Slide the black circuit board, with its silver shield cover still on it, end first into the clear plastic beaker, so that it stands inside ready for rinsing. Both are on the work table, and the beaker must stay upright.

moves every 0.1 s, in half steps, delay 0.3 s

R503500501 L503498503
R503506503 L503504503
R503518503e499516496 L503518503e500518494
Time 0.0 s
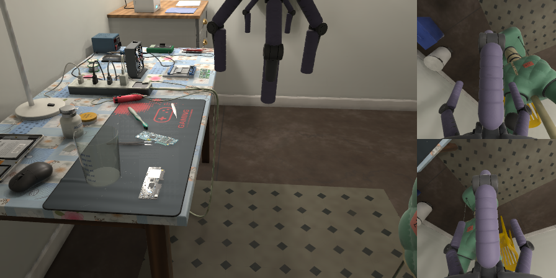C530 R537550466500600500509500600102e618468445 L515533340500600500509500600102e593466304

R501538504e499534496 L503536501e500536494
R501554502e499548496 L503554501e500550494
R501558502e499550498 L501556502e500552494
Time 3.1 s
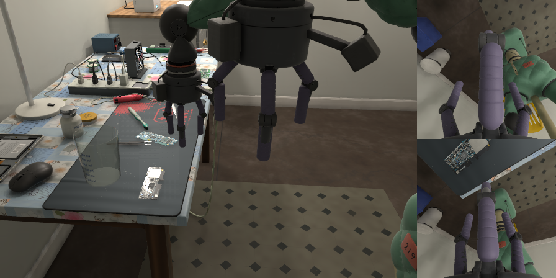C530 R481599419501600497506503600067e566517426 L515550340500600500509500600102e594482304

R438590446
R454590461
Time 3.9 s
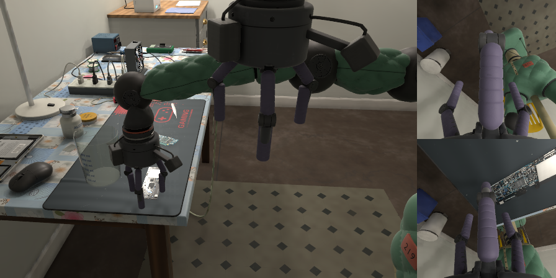C530 R463625403500600496505504600067e550553411 L515550340500600500509500600102e594482304

R504500501
hold
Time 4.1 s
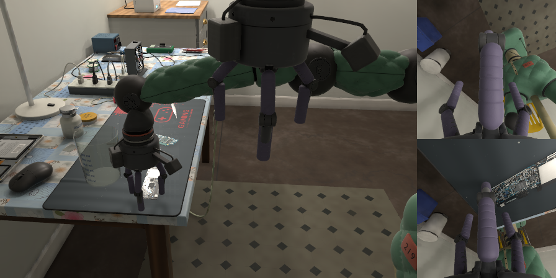C530 R463625404500600496505504600067e550553411 L515550340500600500509500600102e594482304

R505502502
R503504503498498501500
R504508505
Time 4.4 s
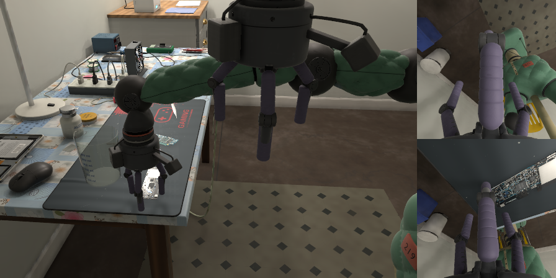C530 R463625404500600496505504600067e550553411 L515550340500600500509500600102e594482304

R504510505
R506510504
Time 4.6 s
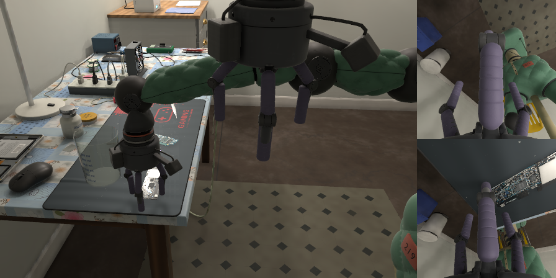C530 R463626404499600496505504600067e550553411 L515550340500600500509500600102e594482304

R505510502
R503510503
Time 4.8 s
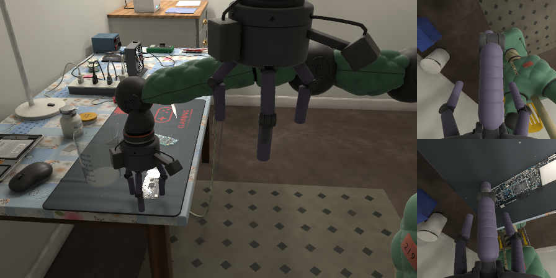C530 R463626404499600495504505600067e550553411 L515550340500600500509500600102e594482304

R503510501
R503510501
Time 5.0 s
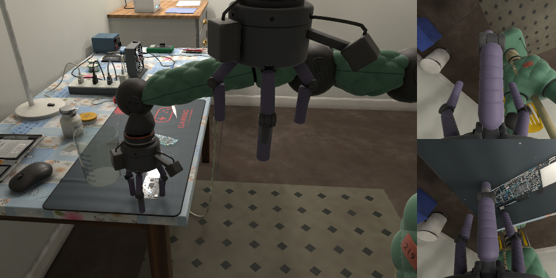C530 R463628404500600495504505600067e550553412 L515550340500600500509500600102e594482304

R504512501
R503498501
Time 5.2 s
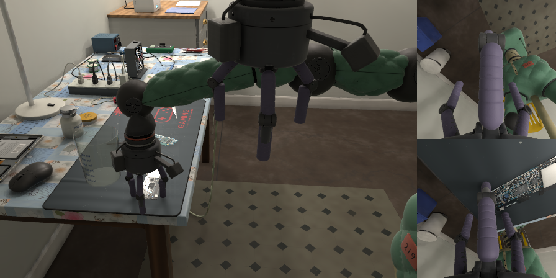C530 R463629404500600495504505600067e550554411 L515550340500600500509500600102e594482304

hold
R503498501
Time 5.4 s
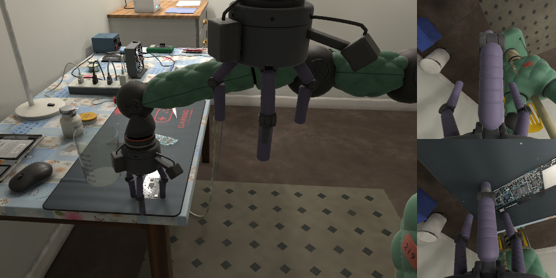C530 R463629404499600495504505600067e550555411 L515549340500600500509500600102e594482304

hold
hold
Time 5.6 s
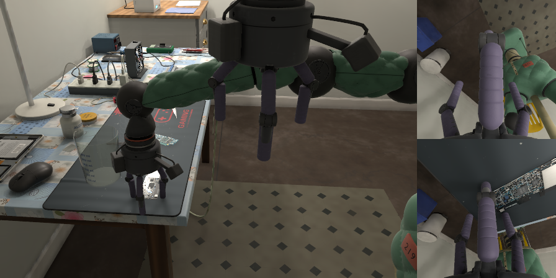C530 R463629404500600495504505600067e550555411 L515550340500600500509500600102e594482304

hold
R504498501500500500475
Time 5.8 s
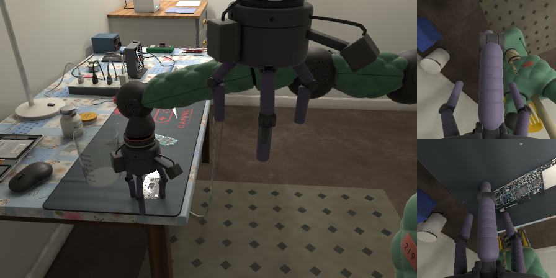C530 R463629404500600495504505600067e550555411 L515550340500600500509500600102e594482304

R504496501
hold
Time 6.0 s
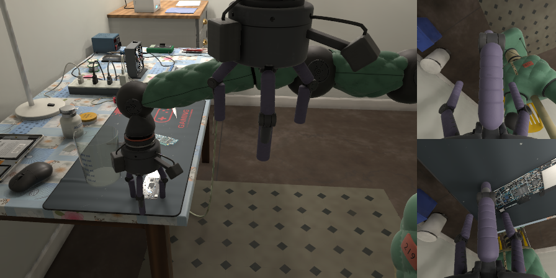C530 R463629404500600495504505600067e550554411 L515550340500600500509500600102e594482304

hold
hold
hold
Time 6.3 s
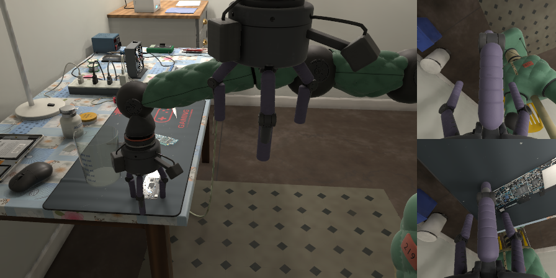C530 R463628404500600495504505600067e550554411 L515550340500600500509500600102e594482304

hold
hold
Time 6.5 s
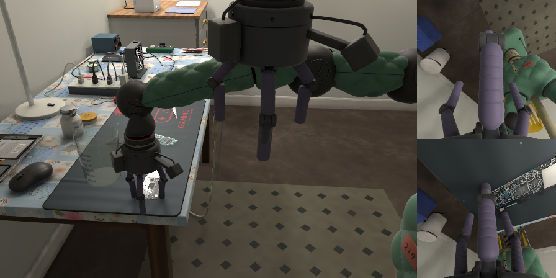C530 R463628404500600495504505600052e550554411 L515550340500600500509500600102e594482304

hold
hold
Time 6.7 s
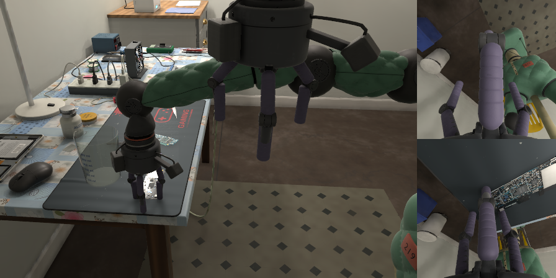C530 R463628404500600495504505600051e550554411 L515550340500600500509500600102e594482304

R505500502
R508498504
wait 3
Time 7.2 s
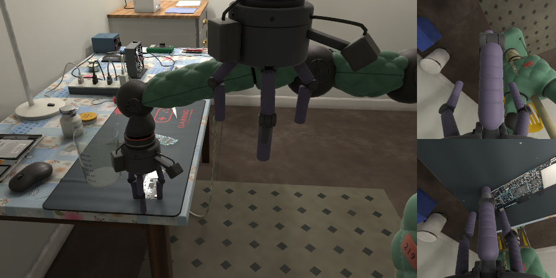C530 R463628404500600495504505600051e550554412 L515550340500600500509500600102e594482304

hold
hold
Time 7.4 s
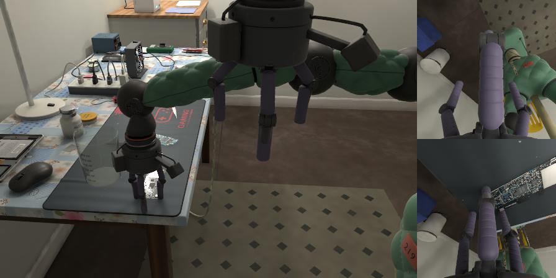C530 R464628404500600495504505600051e551553412 L515550340500600500509500600102e594482304

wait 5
R503500501
hold
hold
hold
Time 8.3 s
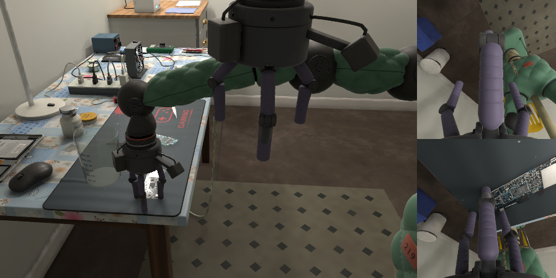C530 R464628404500600495504505600051e551553412 L515550340500600500509500600102e594482304

hold
hold
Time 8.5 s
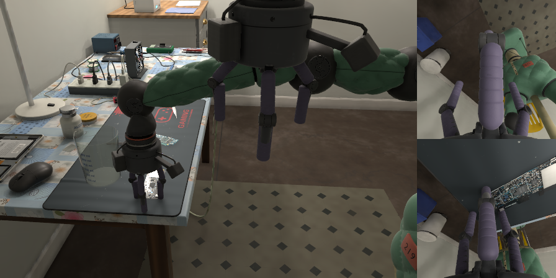C530 R464628404500600495504505600051e550553412 L515550340500600500509500600102e594482304

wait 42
R503482501496502501500
R502462499491506505500
R500422500484512510500
R500390500478518515500
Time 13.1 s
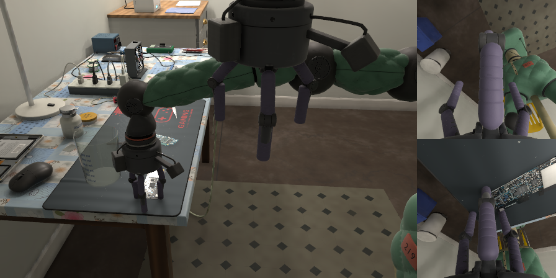C530 R464628404500600495504505600051e551553412 L515550340500600500509500600102e594482304

R497368503471522519500
R493360505466526523500
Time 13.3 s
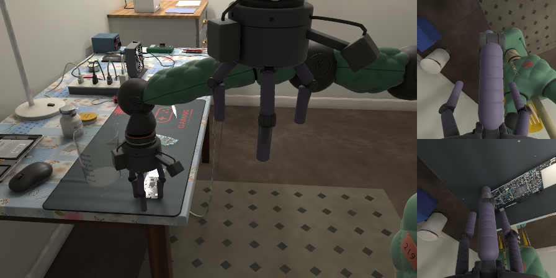C530 R464625404498600493506507600051e552547414 L515550340500600500509500600102e594482304

R483362513462528525500
R471366519460530525500
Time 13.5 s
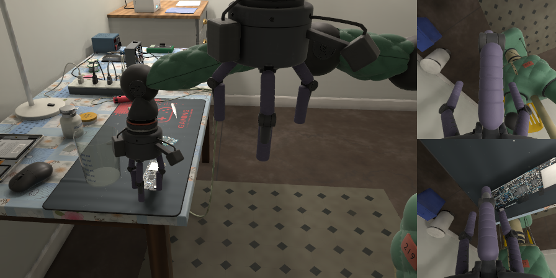C530 R463615404493599486511514598051e555537418 L515550340500600500509500600102e594482304

R459374528458530526500
R448382534459532528500
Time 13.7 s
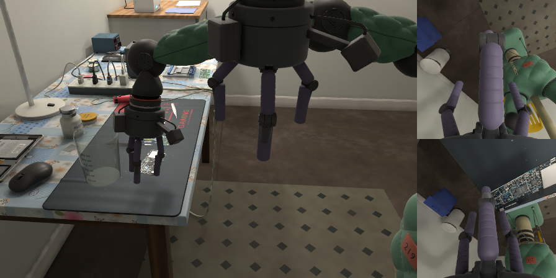C530 R462603404484596477517525595051e560527423 L515550340500600500509500600102e594482304

R439392542457534528500
R432404548455534529500
